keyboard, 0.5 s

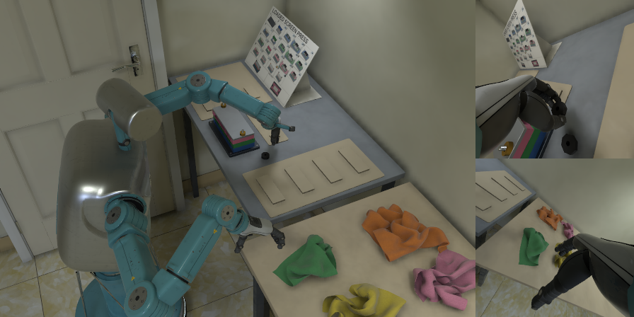R 33 1124 855, 0 100 0, 98 0 20, 96, tips 15 -12 123, 21 106 124, 4 106 125. L 114 1255 1466, 0 100 0, -15 0 -99, 25, tips 15 -28 124, 24 -69 125, 6 -68 125. Base. Camera 1318, -2 68 73, 100 2 0

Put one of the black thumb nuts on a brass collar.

L> a45 r39 w42 q8 x15 thumb 2 -1 0 index -1 1 -1
